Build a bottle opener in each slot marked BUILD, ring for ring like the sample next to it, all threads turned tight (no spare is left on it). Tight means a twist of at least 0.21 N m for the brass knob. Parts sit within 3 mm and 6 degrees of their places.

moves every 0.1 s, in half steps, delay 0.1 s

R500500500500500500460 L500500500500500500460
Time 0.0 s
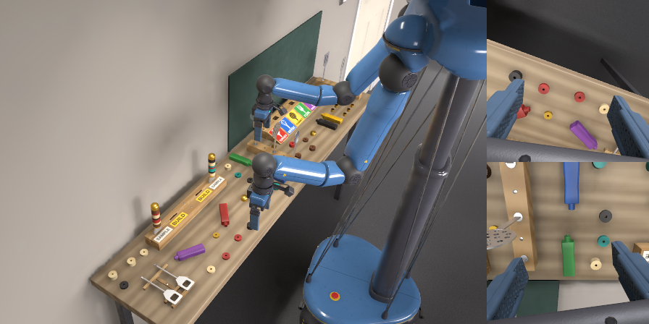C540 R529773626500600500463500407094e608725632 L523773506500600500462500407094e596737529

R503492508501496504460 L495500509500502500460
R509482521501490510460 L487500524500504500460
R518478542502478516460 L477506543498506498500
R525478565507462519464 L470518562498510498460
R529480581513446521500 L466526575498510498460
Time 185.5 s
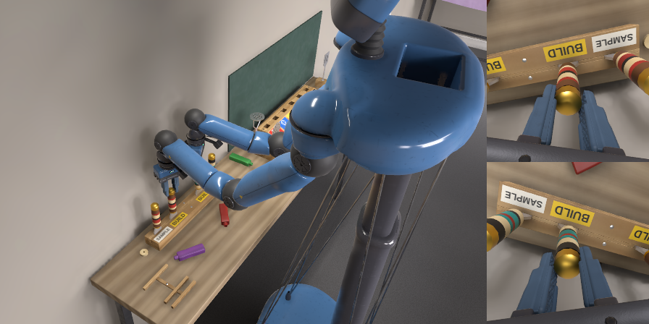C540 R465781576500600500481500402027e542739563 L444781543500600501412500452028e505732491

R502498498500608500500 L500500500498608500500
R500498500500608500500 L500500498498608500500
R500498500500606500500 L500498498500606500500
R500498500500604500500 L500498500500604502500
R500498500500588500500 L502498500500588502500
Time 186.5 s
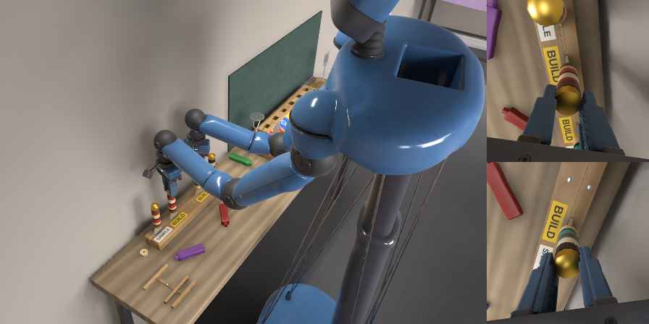C540 R465781576500600500400500505027e542739563 L444781542500600500440500580028e504732491

hold
hold
R502496498
L502496500
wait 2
R502498498500500500511 L502498500500500500511
R502498498500498500500 L502498500500498500500
R502496500500476500500 L502496500500476500500
R502496500500450498500 L502498498500450500500
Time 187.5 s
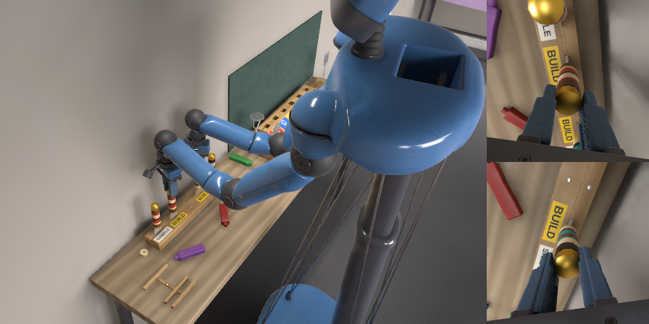C540 R465781576500600500400500504028e542739562 L444781543500600500439500579035e504732491

R500500500500424498500 L500500498500422500500
R500500500500402500500 L500500500500402500500
R500500500500394500500 L500500500500396500500
R500500500500394500500 L500500500500394500500
R500500500500392500500 L500498500500392500500
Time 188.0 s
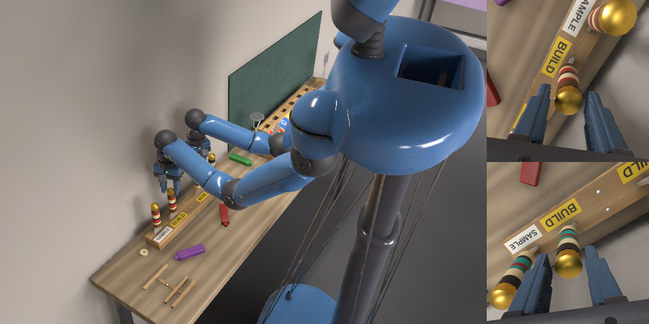C540 R465781576500600500425500434038e542739562 L444781542500600500401500516039e505732491

R500498500500392500500 L500498500500392500500
R502498500500394500500 L500500500500392500500
R500500500500394500500 L500500500500394500500
R500500500500392500500 L502498500500394500500
R500498500500396500462 L502498500500396500461
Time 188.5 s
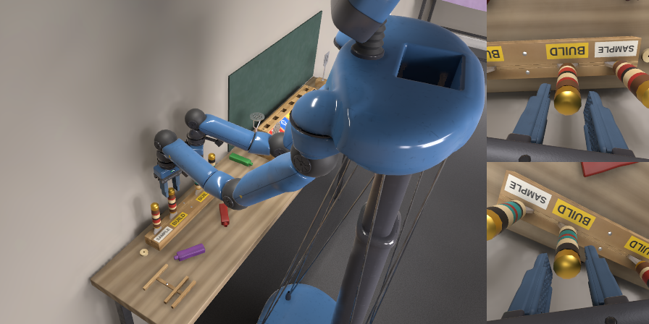C540 R465781576500600500527500404038e542739563 L444781542500600500444500417039e504732491

R502498500500412500500 L500500500500412500500
R502500500500436500500 L500500500500436500500
R500500498500466500500 L500500500500464500500
R500500498500492500500 L500500500500492500500
R500500500500522500500 L500500500500524500500
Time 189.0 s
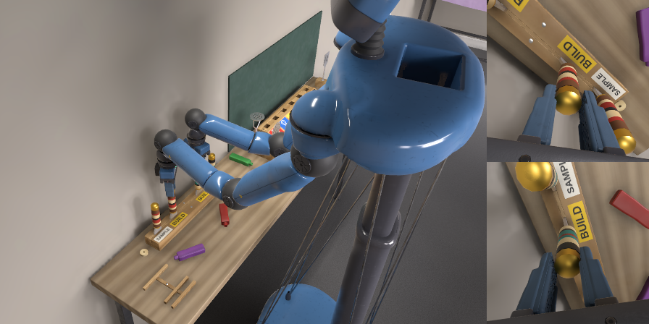C540 R465781576500600500577500436028e542739563 L444781543500600500501500400029e504732492

R500500500500552500500 L500500498500552500500
R500500500500580500500 L502500498500578500500
R500500500500598500500 L502500500500598500500
R500500500500604500500 L500500500500606500500
R500500500500606500500 L500500500500606500500
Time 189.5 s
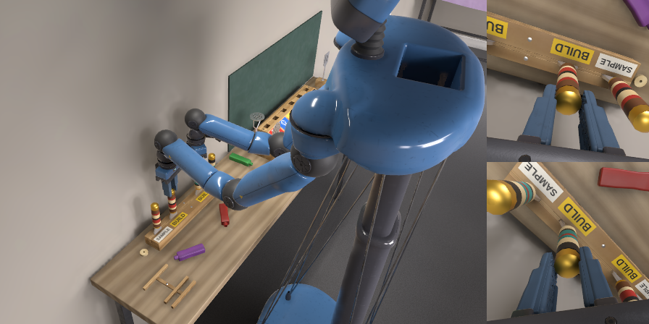C540 R465781576500600500531500405027e542739563 L444781542500600500447500415028e505732491

R502500500500608500500 L500500500500606500500
R502500500500608500500 L500500500500608500500
R500500500500606498500 L502500500500608500500
R500500500500606498500 L502500500500606500500
R502500500500608500500 L500500500498606500500
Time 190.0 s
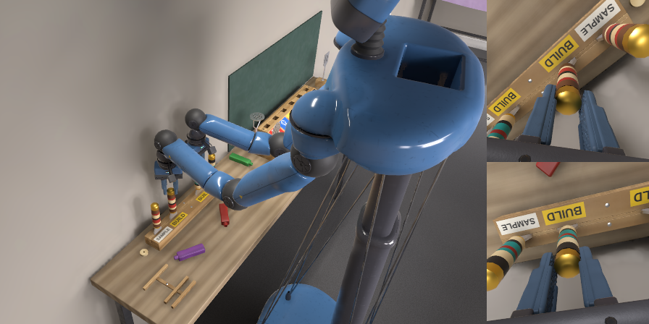C540 R465781576500600500428500431027e542739563 L444781542500600500401500511028e505732491

R502500500500604500500 L500500500498604500500
R502500500500586498500 L502500500500588500500
R502500500500564498511 L502500500500566500510
R502500500500536498500 L500500500500536500500
R502500500500510498500 L500500500500508500500
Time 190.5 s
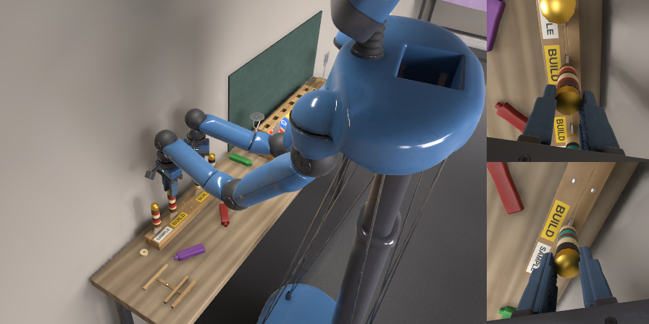C540 R465781576499600500400499503027e542739563 L444781542500600500438500579028e505732491

R502500500500478498500 L500500500500478500500
R500498500500450500500 L502498500500450500500
R500498500500422500500 L500498500500422500500
R500500500500402500500 L500500500500402500500
R500500500500394500500 L500500500500394500500
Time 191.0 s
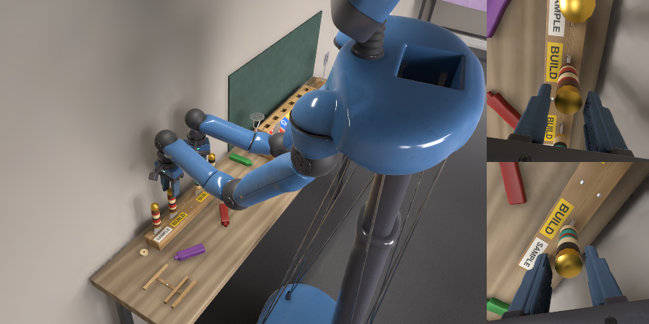C540 R465781576500600500408500460038e542739563 L444781543500600500411500545038e505732491

R500498500500392500500 L500498500500392500500
R500498500500392500500 L500498500500392500500
R500498500500394500500 L502500500500392500500
R500500500500394500500 L502500500502394500500
R500500500500392500500 L500498498502394500500
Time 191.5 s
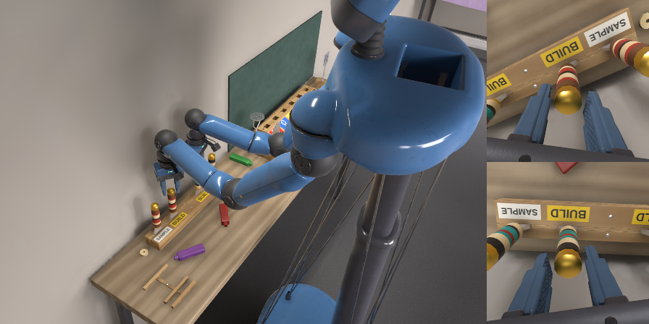C540 R465781576500600500476500403038e542739563 L444781543500600500411500455038e505732492

R502498500500392500500 L500498498500392500500
R502498500500396500462 L500500500500396500462
R500500500500414500500 L500500502500414500500
R500500500500436500500 L500498500500436500500
R500500500500464500500 L500500500500464500500
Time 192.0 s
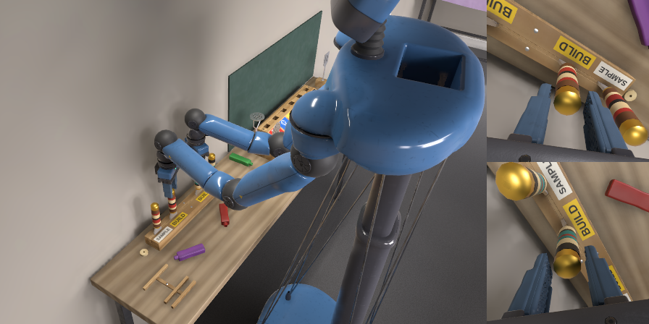C540 R465781576500600500566500425038e542739563 L444781542500600500485500401038e505732491

R500500498500492500500 L500500500500492500500
R500500498500524500500 L502500500500524500500
R500500500500552500500 L502500500500552500500
R500500500500578500500 L500500500500578500500
R500500500500598500500 L500500500500598500500
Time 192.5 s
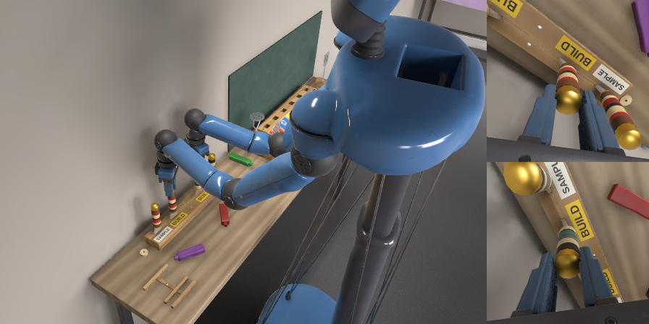C540 R465781576501600500563500423028e542739563 L444781542500600500481500402028e505732492

R500500500500606500500 L500500500500606500500
R500500500502606500500 L500500500500606500500
R502500500502606500500 L500500500500606500500
R502500500502608500500 L500500500500608500500
R500500500500608500500 L502500500500608500500
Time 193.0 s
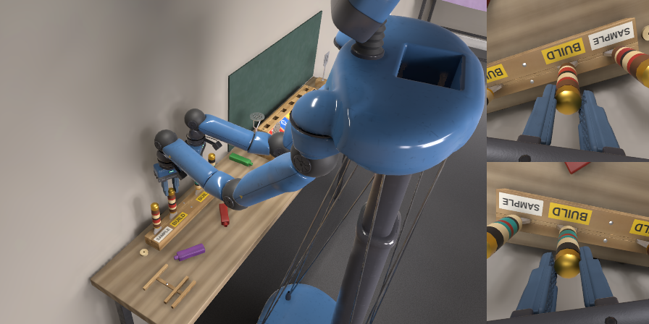C540 R465781576500600500471500404028e542739563 L444781542500600500408500461028e505732491

R500500502500606500500 L502500500500606500500
R502500502500606500500 L500500500498606500500
R502500500502604500500 L500500500498604498500
R502500500502588498500 L502500498500588500500
R500500500500564498500 L502500498500564500500
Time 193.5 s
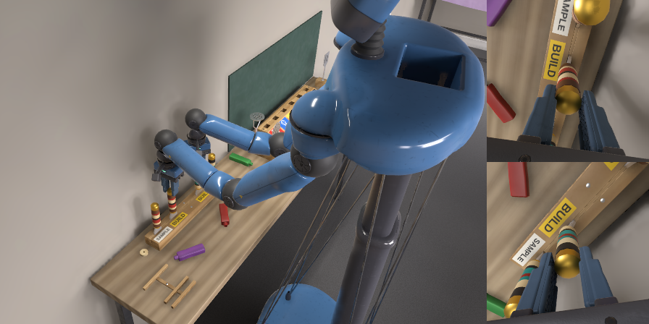C540 R465781576499600500403499474028e542739563 L444781543500600500418500558028e504732492

R502500500500536498500 L502500500498536500500
hold
hold
hold
L500500498
hold
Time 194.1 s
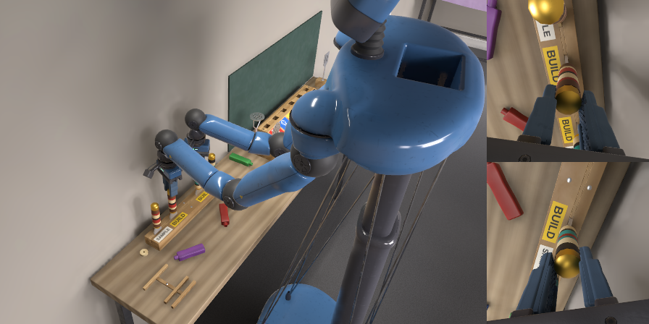C540 R465781576500600500400500505028e542739563 L444781543499600500440500580028e505732491

L500502498
L500502498
hold
L500502498
hold
R502500500500500498511 L500502498500500498510
R502500500500502498500
R500500500500498498500 L502502498498498500500
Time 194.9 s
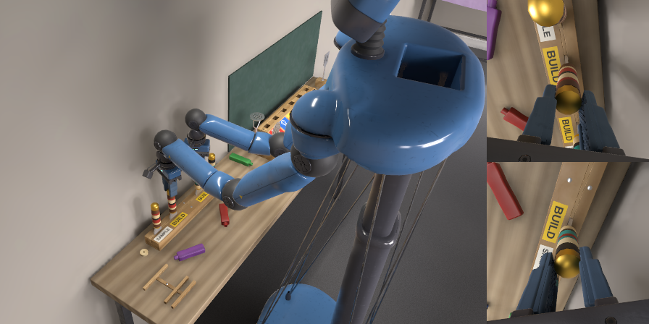C540 R465781576499600500400499505028e542739563 L443781542500600501440500580028e504732491

R500500500500476498500 L502502500498476500500
R500498500500450500500 L500500500500450500500
R500498500500422500500 L500498500500422500500
R500498500500402500500 L500500500500402500500
R500498500500396500500 L500500500500394500500
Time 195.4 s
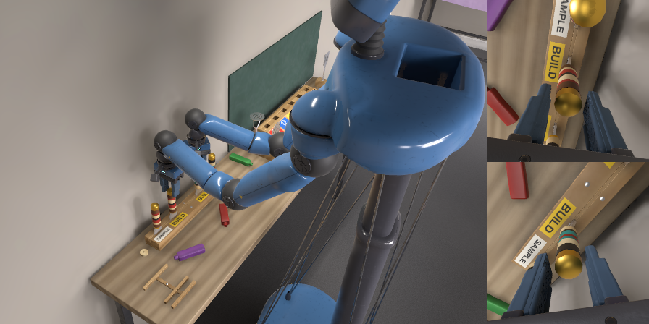C540 R465781576500600500413500451039e542739563 L444781542500600500406500535038e504732491

R500498500500394500500 L500498500500394500500
R500500500500392500500 L500498500500394500500
R500500500500392500500 L500500500500392500500
R502500500500392500500 L502500500500392500500
R502498498500392500500 L502498500500392500500
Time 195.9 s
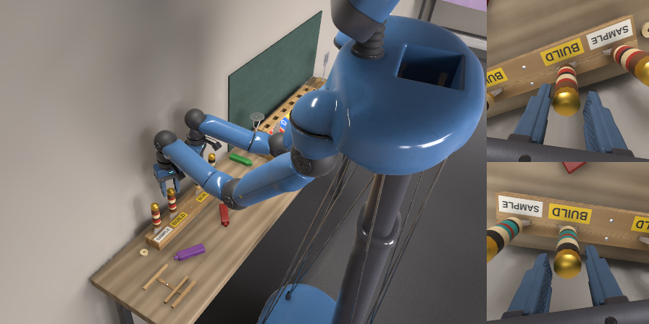C540 R465781576500600500497500400039e542739563 L444781542500600500421500438038e504732491

R500498498500392500500 L500498500500392500500
R500500500500396500461 L500500500500396502462
R500500500500414500500 L500500500500414502500
R500500500500436500500 L500500500500436500500
R500500500500466500500 L500500500500464500500
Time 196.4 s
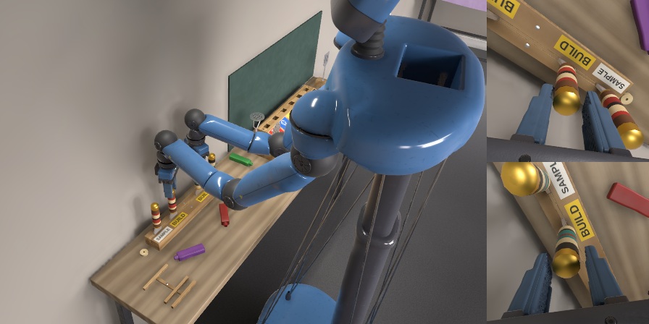C540 R465781576500600500571500429036e542739563 L444781542500600500491500400029e505732491

R500500500500494500500 L502500500500492500500
R502500500500524500500 L502500500502524500500
R502500500500550500500 L500500500500552500500
R500500500500578500500 L500500500500578500500
R500500500500598500500 L500500500500598500500
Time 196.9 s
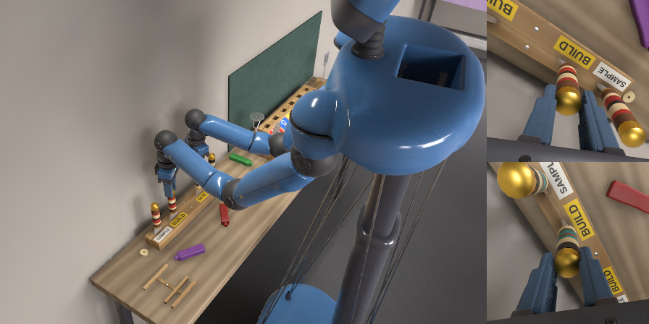C540 R465781576500600500557500418028e542739563 L444781542500600500474500403028e505732491

R500500500500604500500 L500500500500606498500
R500500500500606500500 L500500500500606498500
R502500500500608500500 L502500500500606500500
R502500500502608500500 L502500498500608500500
R502500500500606498500 L502500498498608500500
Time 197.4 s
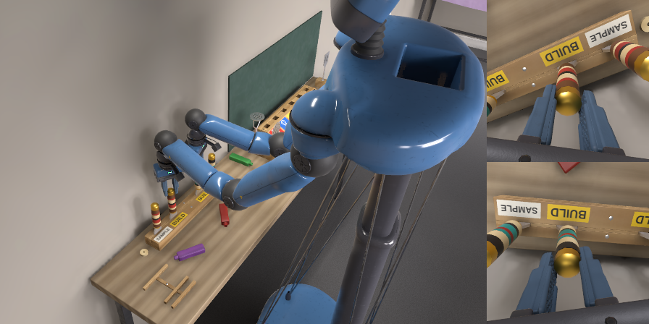C540 R465781576499600500461499408028e542739563 L444781542499600500404500471028e505732491

R500500500500606498500 L502500500498606500500
R500500500500608498500 L500500500498606498500
R502500500500604500500 L500500500498604498500
R502500500502586500500 L502500498500588498500
R502500500502564498510 L502500498500564500511
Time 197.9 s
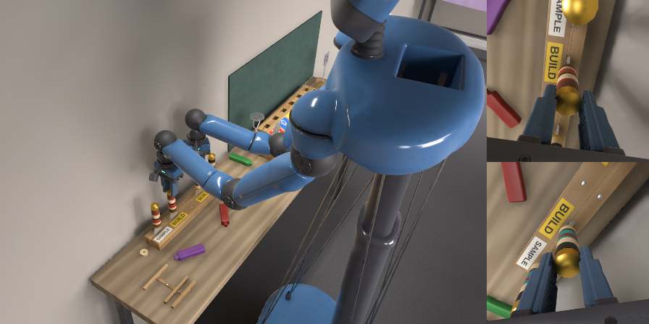C540 R465781576499600500401499489028e542739562 L443781542500600500428500569028e505732491

R502500500500538498500 L502500498498536500500
R502500500500510498500 L502500500498510498500
R502500500500478498500 L502500500500478498500
R502500500500448500500 L500498500500448500500
R500498500500422500500 L500498500500422500500
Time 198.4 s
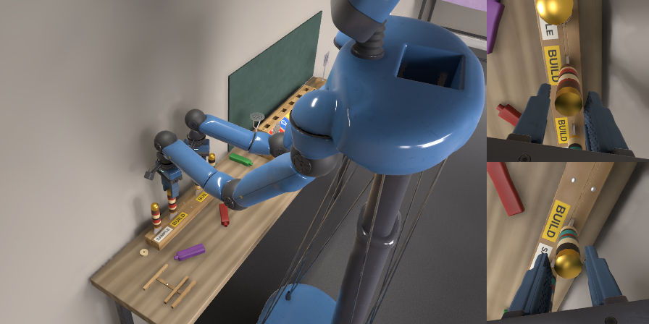C540 R465782576500600500400500493038e542739563 L444781542500600500430500571039e505732491

R500498500500402500500 L500498500500402500500
R500498498500394500500 L500498500500394500500
R500500500500392500500 L500498500500394500500
R500500500500392500500 L500500500500394500500
R500498500500394500500 L500500500500392500500
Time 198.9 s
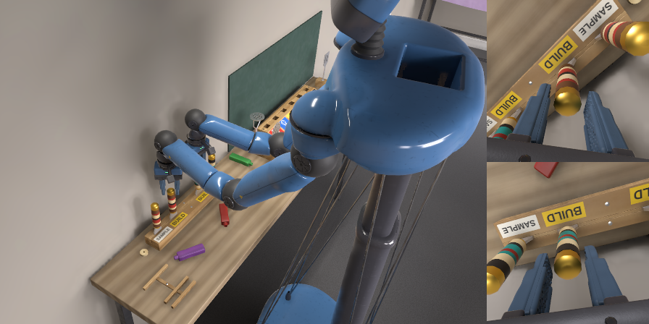C540 R465782576500600500448500414038e542739563 L444781542500600500401500485039e505732491

R500498500500394500500 L500500500500392500500
R500498500500392500500 L500498500500394500500
R500500500500392500500 L500498500500392500500
R500500500500396500462 L502500500500396500461
R500500500500414500500 L502500498500414500500
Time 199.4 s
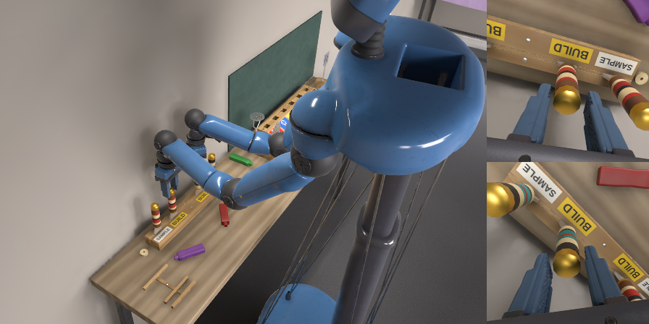C540 R465781576500600500546500411038e542739563 L443781542500600500462500408039e504732492

R502498500500436500500 L500500498500436500500
R502498500500464500500 L500500500500464500500
R500500500500492500500 L500500500500492500500
R500500500500524500500 L500500500500524500500
R500500500500552500500 L500500500500552500500
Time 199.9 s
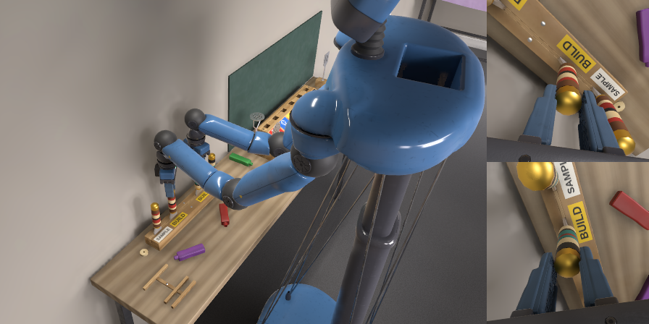C540 R465781576500600500575499434028e542739563 L444781542500600499497499400028e504732492

R500500500500578500500 L500500500500578500500
R500500500502598500500 L500500500500598500500
R500500500502606500500 L502500500500606500500
R502500500502606500500 L502500500500606500500
R502500500500606500500 L502500500500606498500
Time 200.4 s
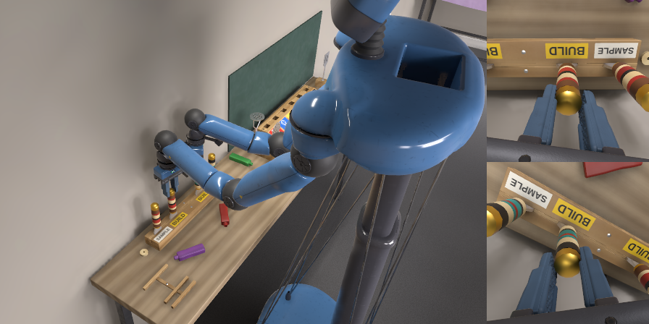C540 R465781576500600500491500400028e542739563 L444781542499600500418499443028e505732491

R500500500500608500500 L500500500500608498500
R500500500500608500500 L502500500500608498500
R502500500502606500500 L502500500500606500500
R502500500502606500500 L502500498500606500500
R502500500500604498500 L502498498498604498500
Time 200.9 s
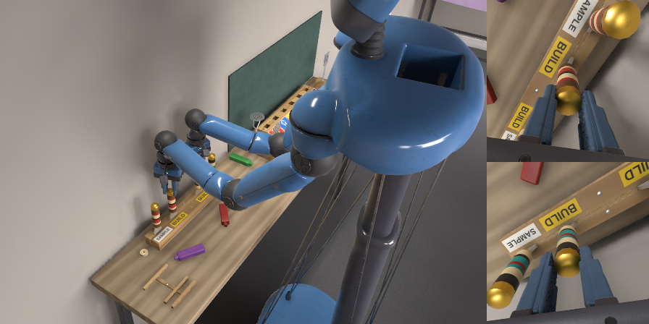C540 R465781576499600500410499456028e543739562 L444781542499600501409499540028e505733491

R502500500500588498500 L502498498498588498500
R502500500500564498500 L502500500498564498500
R502500500500536498500 L502498500498534500500
L502498498498512500500
hold
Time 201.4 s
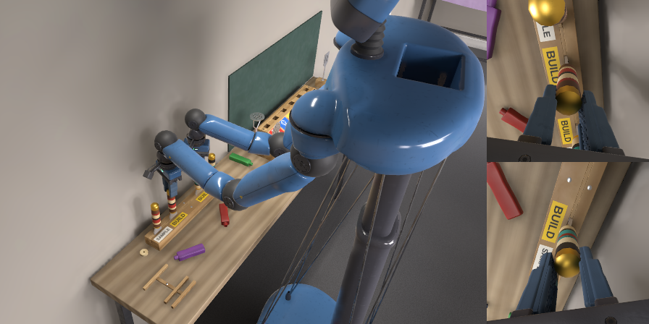C540 R465781576500600500400500505028e542739563 L444781542499600500439499579028e505732491

hold
R502500500500500498510 L502498500500500498511
R502500500500498498500 L502498500500498498500
R502500498500476498500 L502498500498476498500
R502500498500450498500 L500498500498450500500
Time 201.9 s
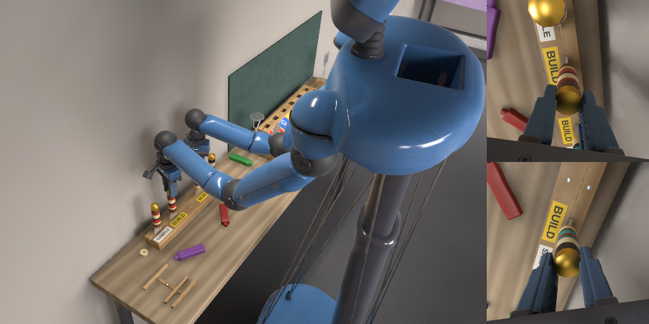C540 R465781576500600500400500502035e542739563 L444781542500600500437500578030e505732491

R500498500500422500500 L500500500500422500500
R500498500500402500500 L500500500500402500500
R500500500500394500500 L500500498500394500500
R500500500500392500500 L500498500500394500500
R500498500500394500500 L502500500500394500500
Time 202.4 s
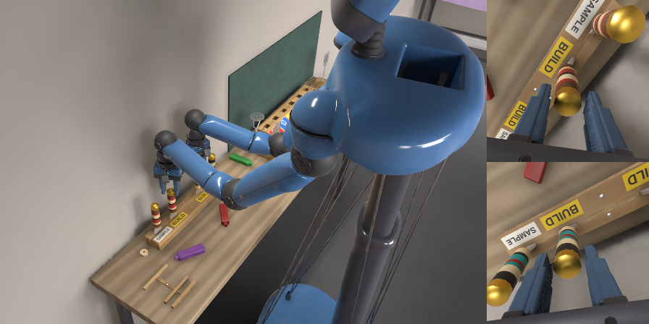C540 R465782576500600500432500427038e542739563 L444781542500600500400500505039e505732491

R500498500500394500500 L502500500500392500500
R500500500500392500500 L500500500500392500500
R502500500500392500500 L500498500500392500500
R502498500500392500500 L500498500500392500500
R500498500500396500462 L500500500500396502462
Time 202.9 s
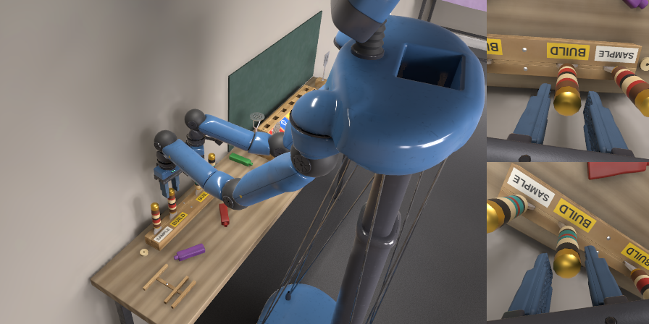C540 R465781576500600500527500404038e542739563 L444781542500600500444500417039e504732491

R500500500500414500500 L500500500500414502500
R500500500500436500500 L502500500502436500500
R500500500500464500500 L500498500502464500500
R500500500500492500500 L500500498500492500500
R500500500500520500500 L500500500500520500500
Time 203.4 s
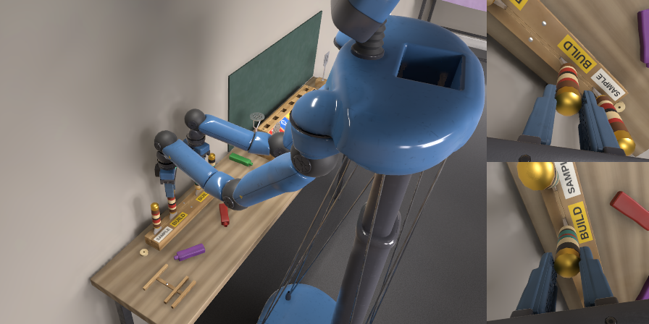C540 R465781576500600500577500436028e542739563 L444781542500600500501500400028e505732491

R500500500500544500500 L500500500500544500500
R500500500500564500500 L500500500500566500500
R500500500500580500500 L500500500500580500500
R502500500500588500500 L500500500500586500500
R502500500500588500500 L502500500500588500500
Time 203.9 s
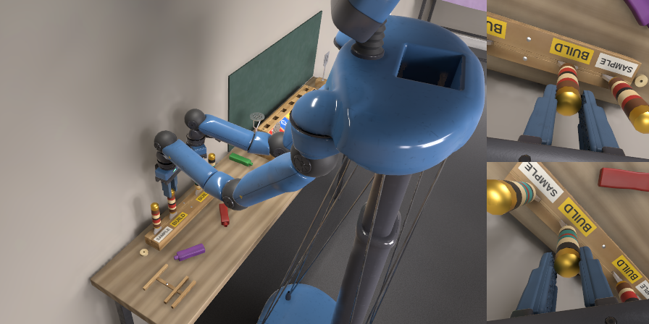C540 R465781576500600500532500405028e542739563 L444781542500600500448500414028e505732491

R500500498500588500500 L502500500498590500500
R500500498500590500500 L500500500498590500500
R502500500500590500500 L500500498500590500500
R502500500500588500500 L500500498500586500500
R502500500500574500500 L500500500500574500500
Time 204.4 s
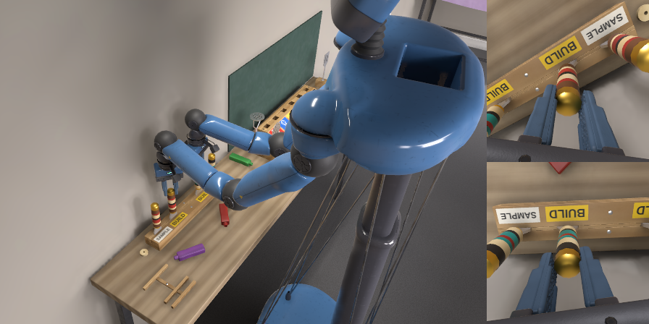C540 R465781576500600500444500417028e542739563 L444781542500600500401500488029e505732491

R500500498500554500500 L500498500500558500500
R500500500500530500500 L500498500500532500500
R500500500500512500500 L500498500500512500500
hold
hold
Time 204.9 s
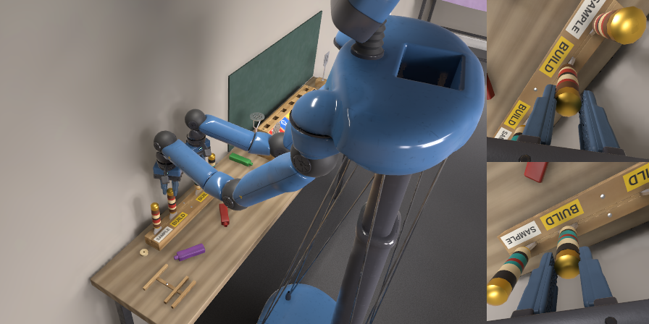C540 R465782576500600500425500433027e542739562 L444781542500600500401500515029e504732491

hold
R500500500
R500502500 L502498502
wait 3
R500502500500544500500 L500498502500544500500
R500502500500586500500 L500498502500586500500
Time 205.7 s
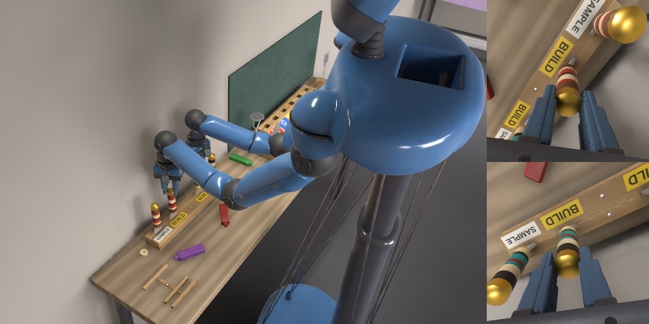C540 R465782576500600500425500434027e542739562 L444781542500600500401500515028e505732491

R500502500500602500500 L502498500500600500500
R500502500500598500500 L500498500500596500500
R500500500500564500500 L500498500500562500500
hold
hold
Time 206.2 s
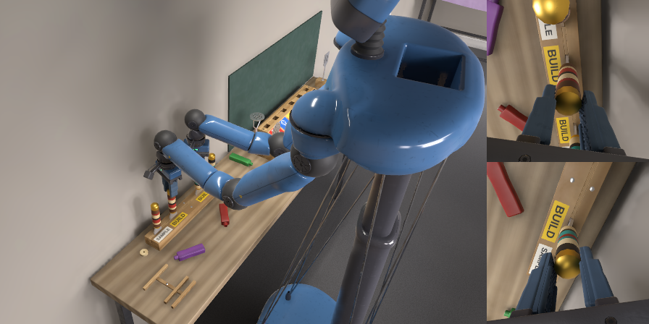C540 R465782576500600500400500504028e542739563 L444781543500600500439500579029e504732491

hold
R500500500500502500511
R500500500500500500500
R500500500500480500500
R502500500500456500500
R502500500500430500500
R500500500500412500500
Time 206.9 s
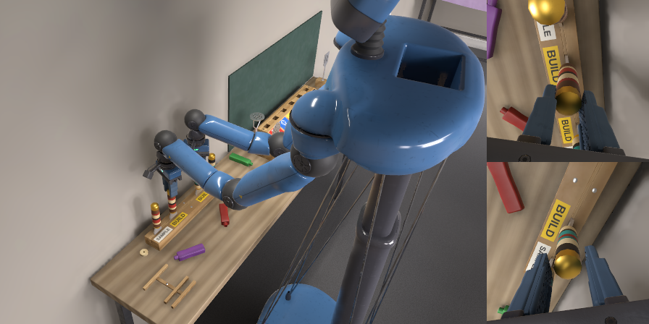C540 R465782576500600500401500488039e542739563 L444781543500600500439500579028e504732491

R500498500500406500500
R500498500500404500500
R502500500500402500500
R502500500500404500500
R500498500500404500500
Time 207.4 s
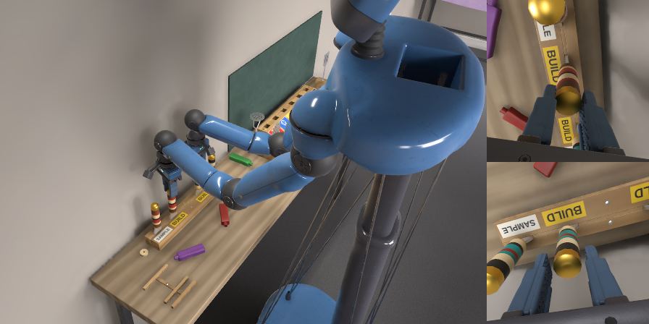C540 R465782576500600500447500415039e542739563 L444781543500600500439500579028e504732491

R500498500500404500500
R500500500500404500500
R502500498500404500500
R502498498500404500500
R500498500500406500461
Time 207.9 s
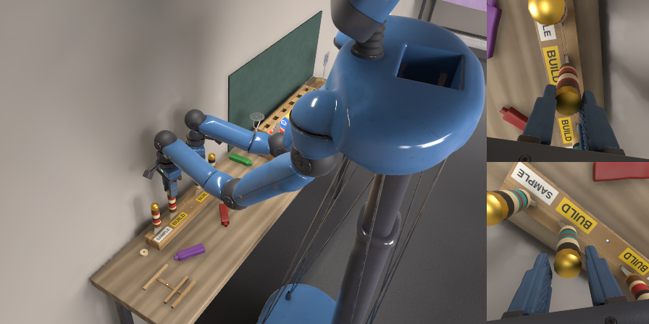C540 R465782576500600500535500406039e542739563 L444781543500600500439500579028e504732491

R500500500500422500500
R500500500500442500500
R502500500500468500500
R502500500500494500500
R500500500500520500500
